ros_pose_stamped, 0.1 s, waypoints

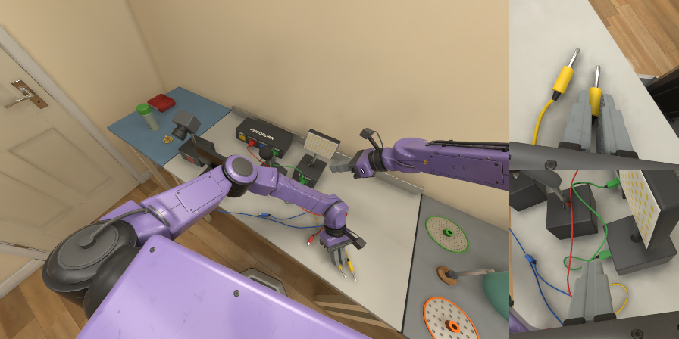R 564 -93 213, 11 66 -74, 95 -30 -12, 0. L 322 -206 20, -49 -42 -77, -65 76 0, 13. Base. Camera 118 28 711, 54 22 -81, 38 -92 0
right_pose: {position: {x: 0.5636, y: -0.0931, z: 0.2128}, orientation: {x: -0.765, y: -0.535, z: -0.251, w: 0.254}}
right_gripper: {position: 0.0000}
left_pose: {position: {x: 0.3218, y: -0.2060, z: 0.0199}, orientation: {x: 0.325, y: -0.882, z: 0.119, w: 0.321}}
left_gripper: {position: 0.0126}
base: {forward: 0.0000, left: 0.0000, turn_left: 0.000}

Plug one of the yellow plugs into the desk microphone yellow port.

right_pose: {position: {x: 0.5631, y: -0.0858, z: 0.2043}, orientation: {x: -0.766, y: -0.536, z: -0.251, w: 0.251}}
left_pose: {position: {x: 0.3219, y: -0.2055, z: 0.0628}, orientation: {x: 0.325, y: -0.882, z: 0.120, w: 0.321}}
left_gripper: {position: 0.0000}
